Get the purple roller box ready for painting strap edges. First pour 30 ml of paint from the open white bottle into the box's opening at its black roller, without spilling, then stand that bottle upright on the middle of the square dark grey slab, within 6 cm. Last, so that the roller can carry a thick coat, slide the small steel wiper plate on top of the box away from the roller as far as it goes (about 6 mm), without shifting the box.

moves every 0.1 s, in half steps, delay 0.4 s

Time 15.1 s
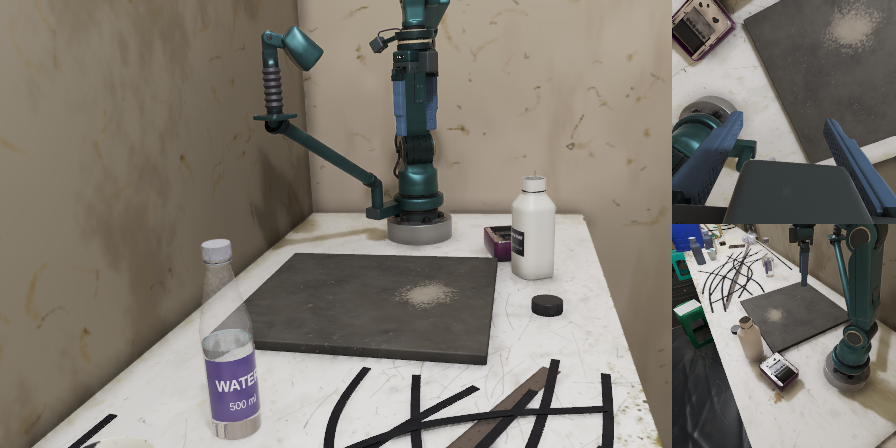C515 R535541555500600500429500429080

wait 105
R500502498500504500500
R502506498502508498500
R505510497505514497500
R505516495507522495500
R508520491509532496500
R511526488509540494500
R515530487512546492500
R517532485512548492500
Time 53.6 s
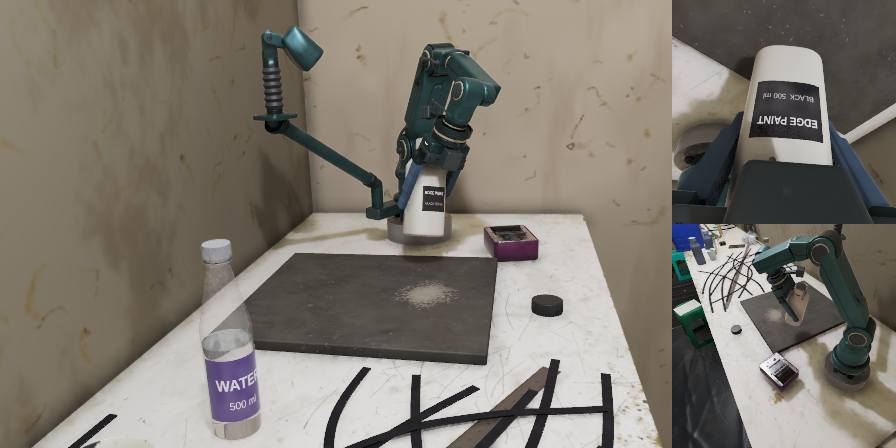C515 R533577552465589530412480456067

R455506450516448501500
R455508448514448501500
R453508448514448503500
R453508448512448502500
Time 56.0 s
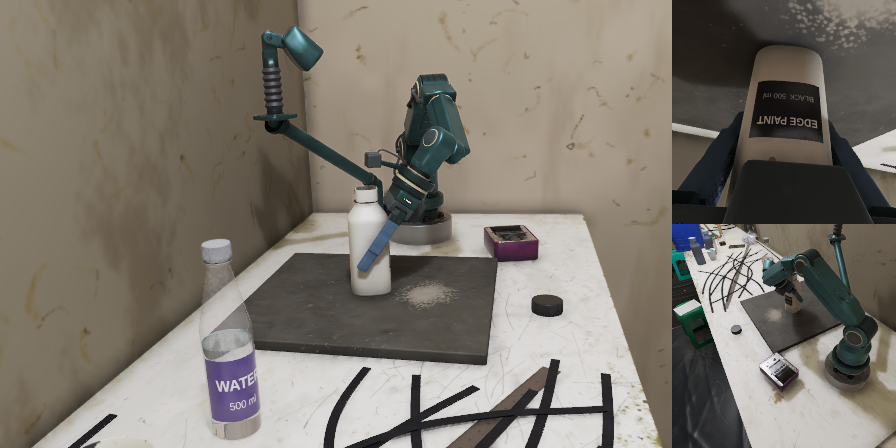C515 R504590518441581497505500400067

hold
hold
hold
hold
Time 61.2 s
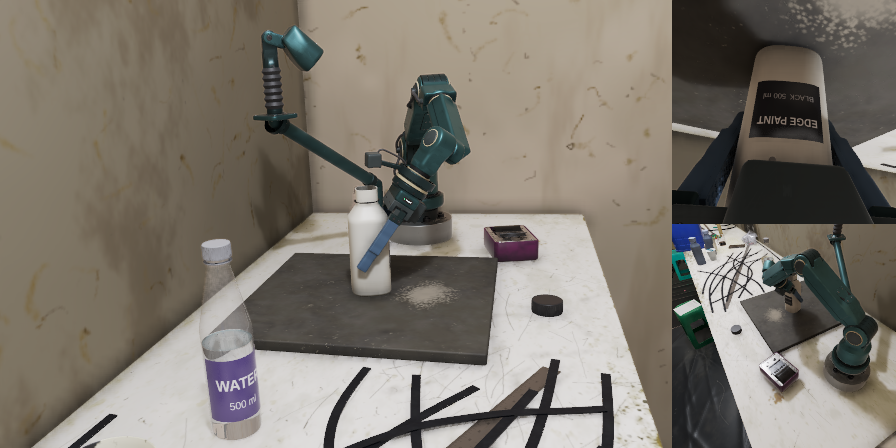C515 R504590518441581497505500400067

R500498500
hold
hold
hold
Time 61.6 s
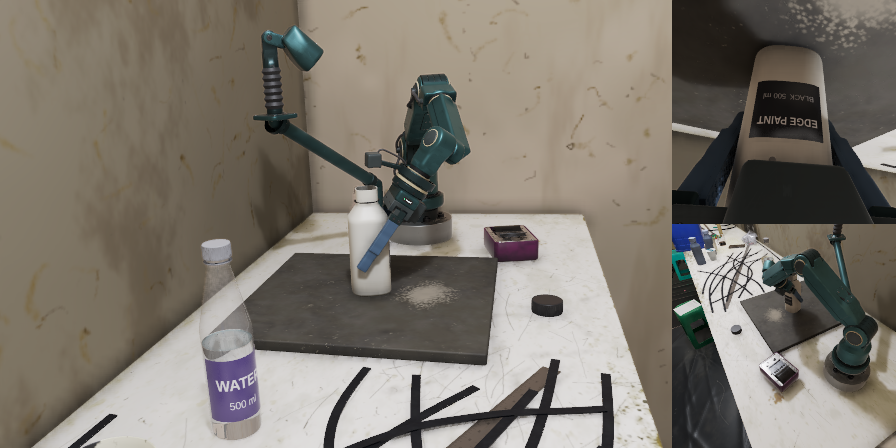C515 R504590518441581497505500400067

R500498500500500500512
R500500500
hold
hold
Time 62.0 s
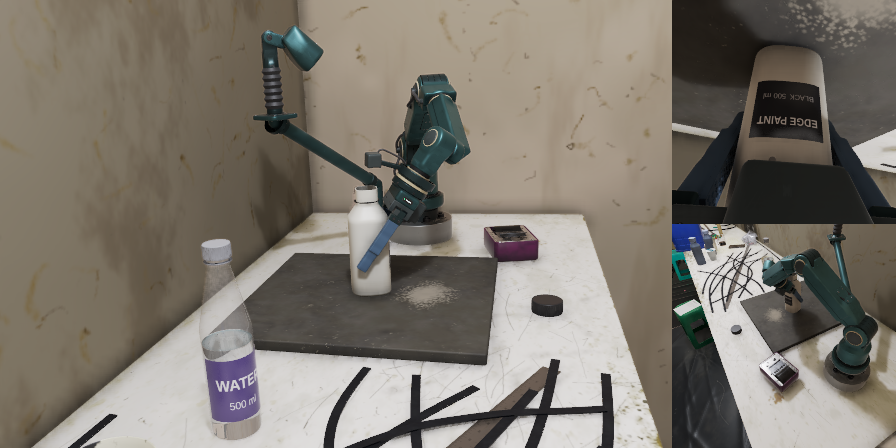C515 R504590518441581497505500400067

hold
hold
hold
R504494501
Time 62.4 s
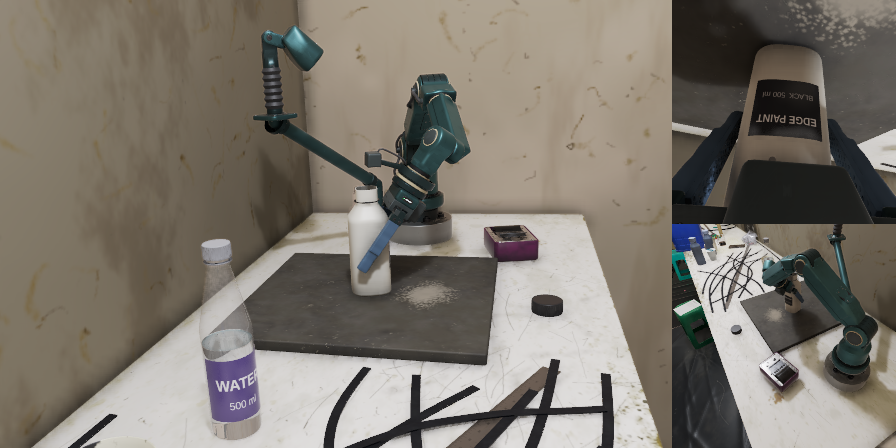C515 R504590518441581497505500400079

R510486500
R518468502
R526452501
R534434503
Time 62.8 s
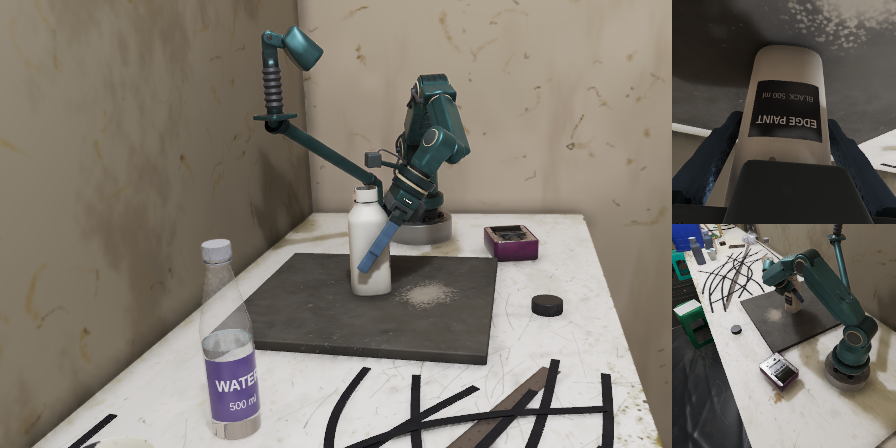C515 R504590518441581497505500400079

R542420502500500498500
R548416503
R554422505501500496500
R568442507500498492500
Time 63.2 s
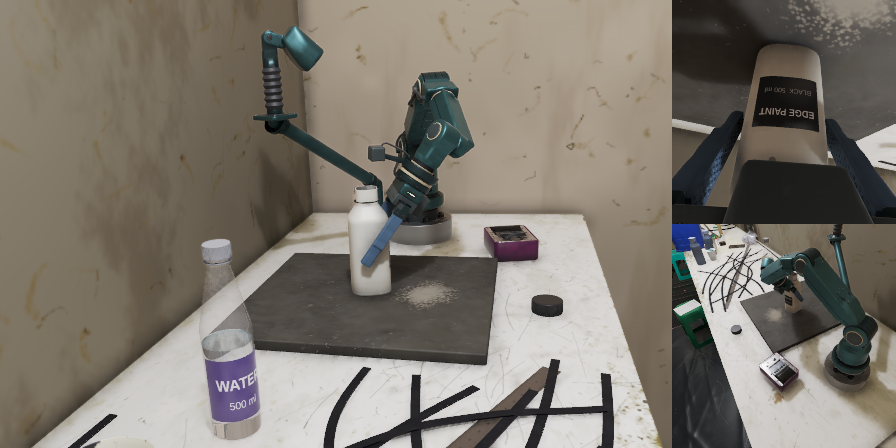C515 R507585519441581497505500400079

R581468512501496486500
R598498519502496478500
R611524528503496472500
R619542536504498468500
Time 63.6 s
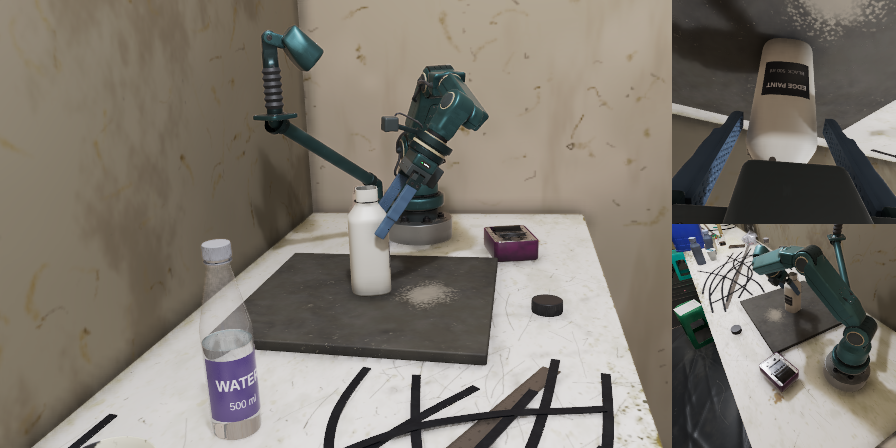C515 R514573519442581497505500400079

R626550543505498464500
R626550553507500465500
R624548561509502465480
R621546569511504465500
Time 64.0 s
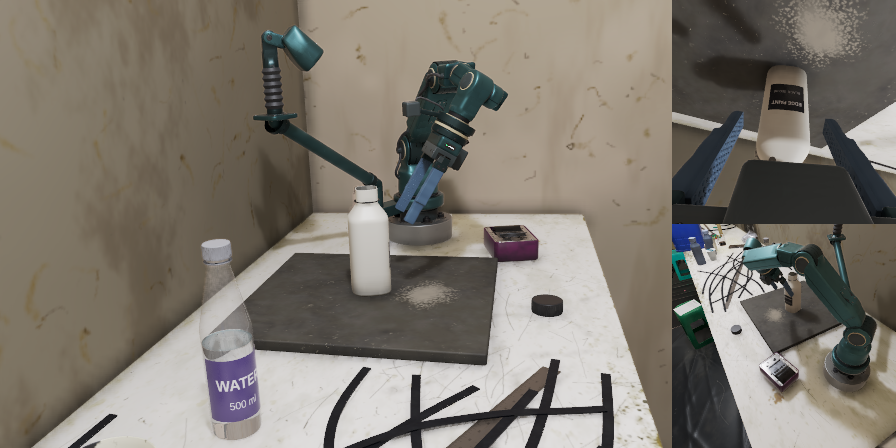C515 R529572522451587496507500400079

R619542577512506468500
R614538584514508468500
R610534591514510470500
R605532596516512471500
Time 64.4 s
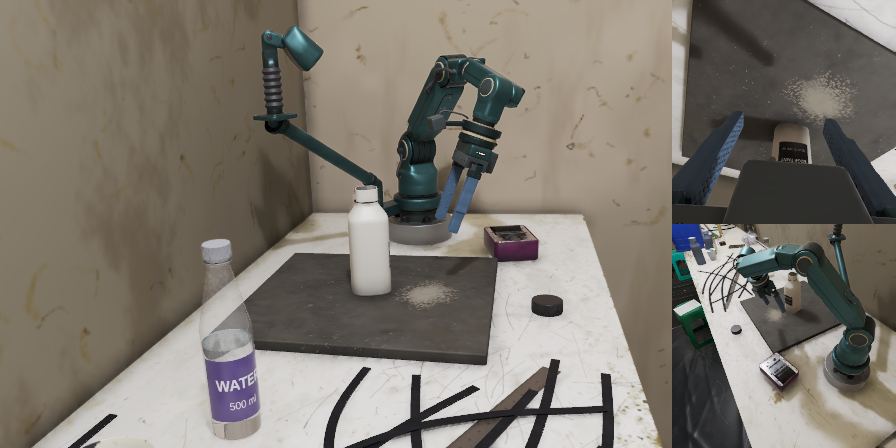C515 R548580529467595499508502400063

R600528601518512473500
R589524597517512475500
R576518588516512479500
R557514570513510484500
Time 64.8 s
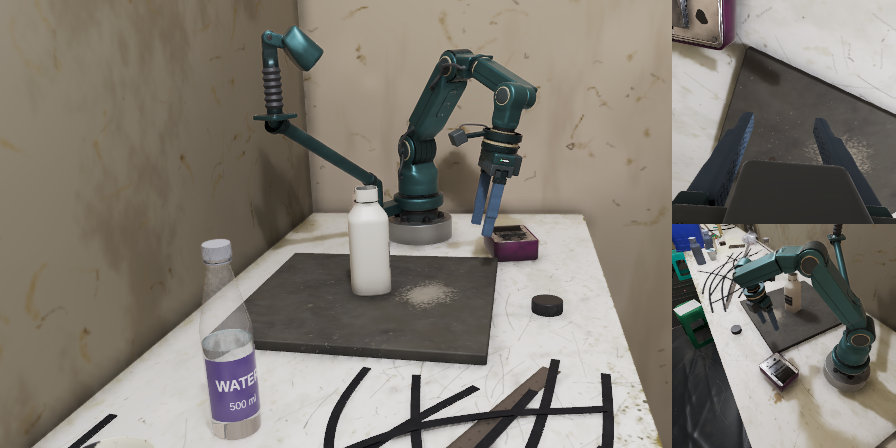C515 R565586542483598506504507400059

R541508553511508488500
R522504531
R511502516
hold
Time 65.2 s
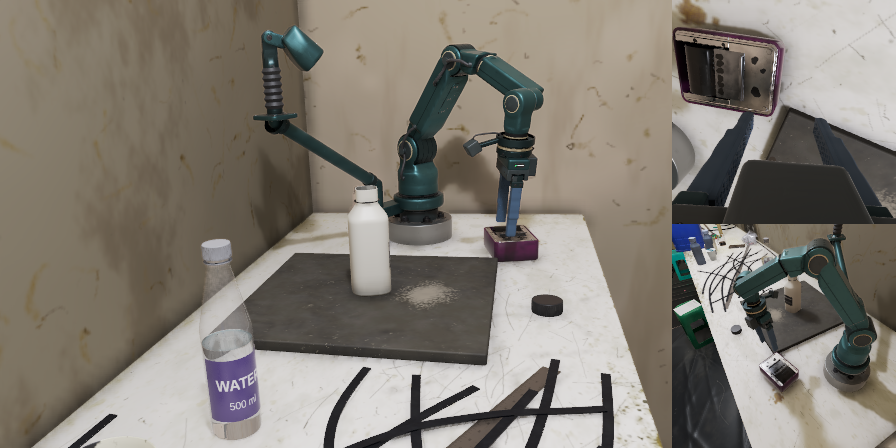C515 R579590556496599515500515401059

hold
hold
hold
R500506500
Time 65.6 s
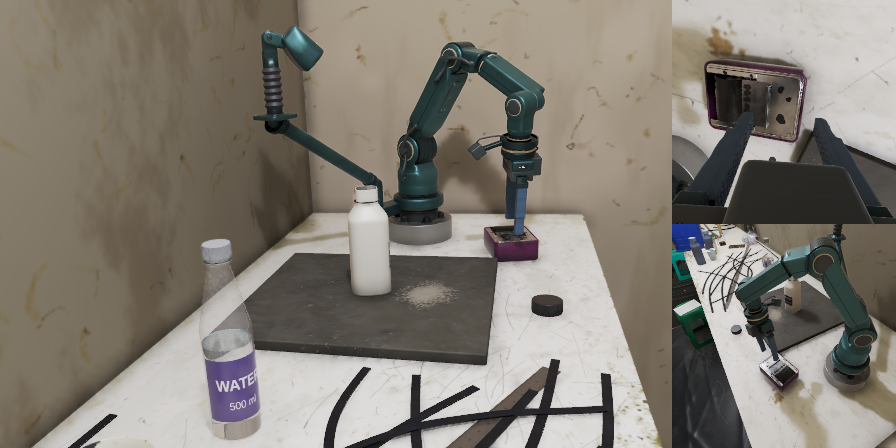C515 R582590561501598519498519402059

R500512500
R500522500
R500530500
R500532500
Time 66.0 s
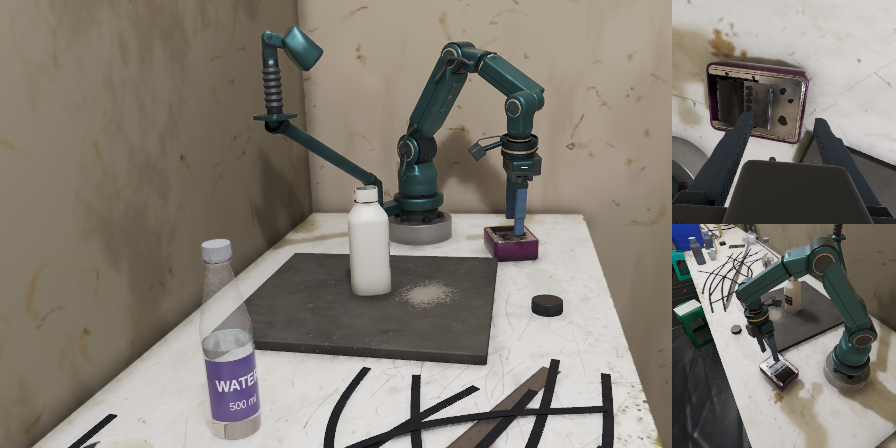C515 R583590562501598519498519402059

R500528500
R500522500
R500514500
hold
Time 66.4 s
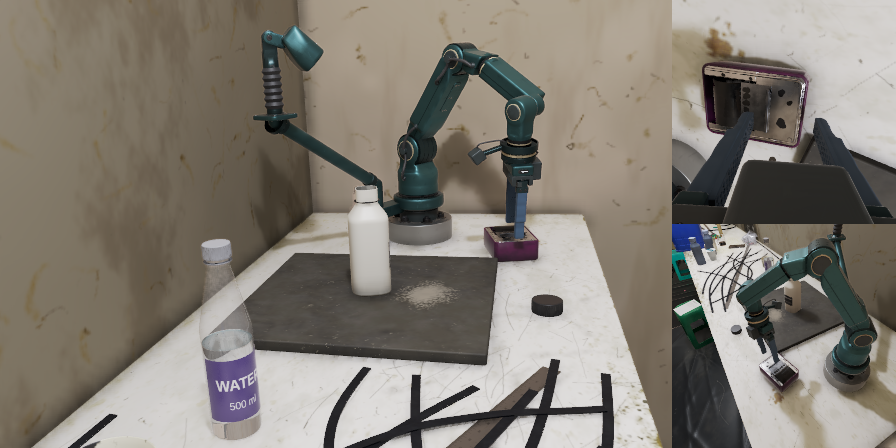C515 R583594562501598519498519402059

R500504500
hold
hold
R500500500500502500494
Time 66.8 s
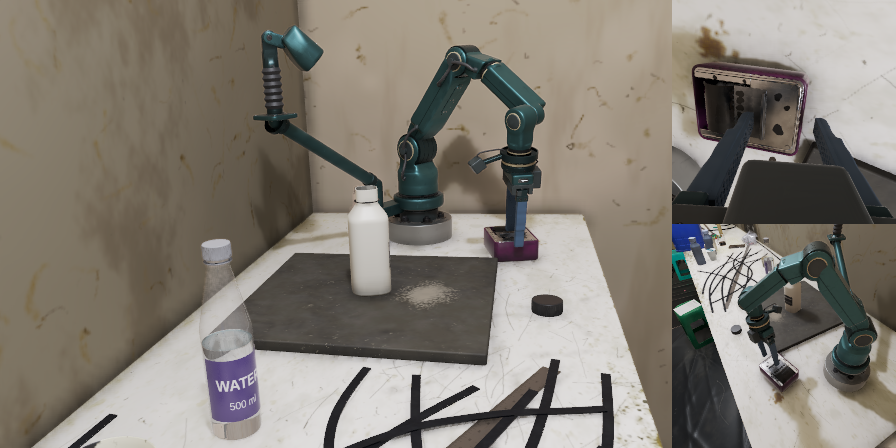C515 R583597562501598519498519402059

hold
R500500500500500500494
R500500500500500500494
R500500500500500500494
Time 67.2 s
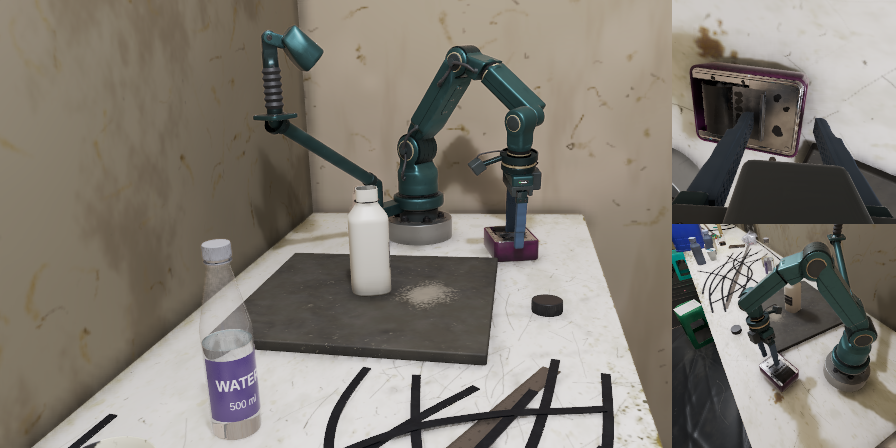C515 R583597562501598519498519402059

R500500500500500500494
R500500500500500500494
R500500500500500500494
R500500500500500500494
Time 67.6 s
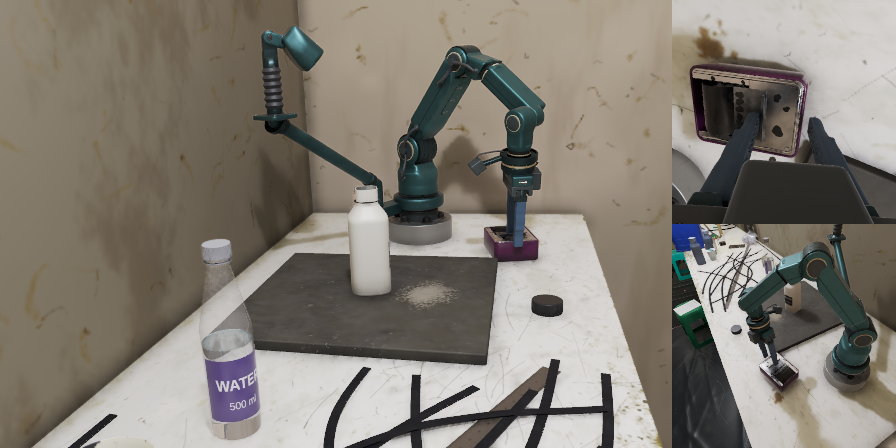C515 R583597562501598519497519402044

hold
hold
R500500500500500500494
hold
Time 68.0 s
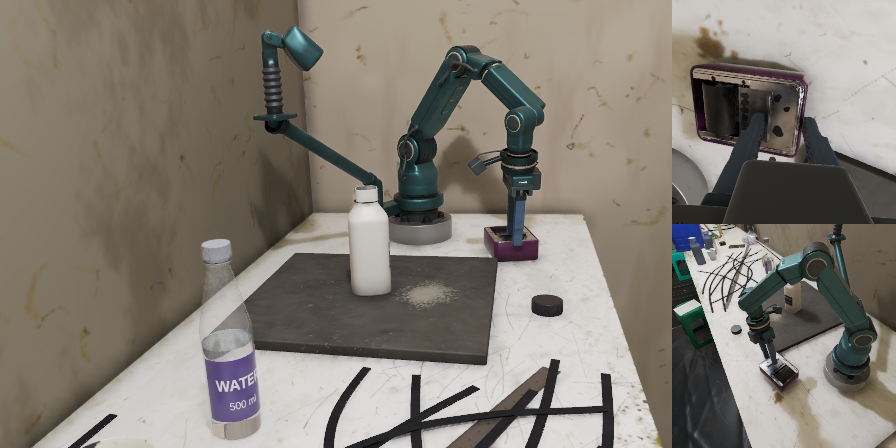C515 R583597562501598519497519402037

hold
R500500500500500500521
hold
hold
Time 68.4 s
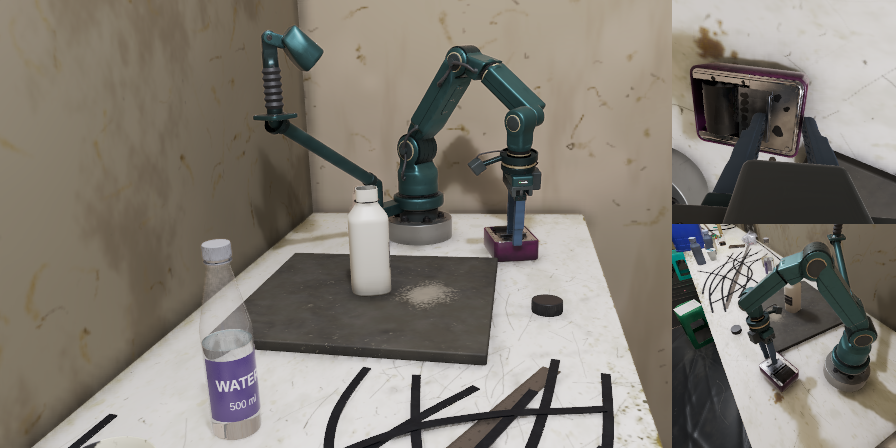C515 R583597562501598519497519402037

hold
R500496500
R500490500
R500474500
